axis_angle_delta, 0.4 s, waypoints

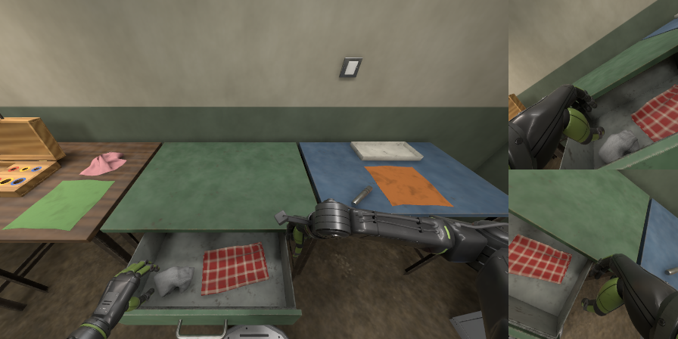R 351 -121 886, -28 14 -95, 96 -1 -28, 48, tips 15 15 124, 24 78 126, 6 78 125, -10 40 66, -21 39 60. L 265 298 845, 50 -14 -86, -86 0 -50, 40, tips 14 -19 125, 21 -74 126, 4 -74 126, -12 -75 122, -28 -77 109. Base. Head 0 41. Camera 105 1 1412, 75 0 -66, 0 -100 0

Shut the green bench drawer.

right position: 0.1 0.0 -0.1; rotation: 0.50 -0.86 -0.08 0.1; thumb: -0.1 -0.1 0.0; index: 0.0 0.0 0.0; middle: 0.0 0.0 0.0; ring: 0.0 0.0 0.0; little: 0.0 0.0 0.0
left position: -0.3 0.1 -0.1; rotation: 0.16 -0.98 0.11 0.4; gripper: 3.7; thumb: 0.1 -0.4 0.0; index: 0.0 0.3 0.0; middle: 0.0 0.3 0.0; ring: 0.0 0.3 0.0; little: 0.0 0.3 0.0
base: 0.0 0.0 0.0
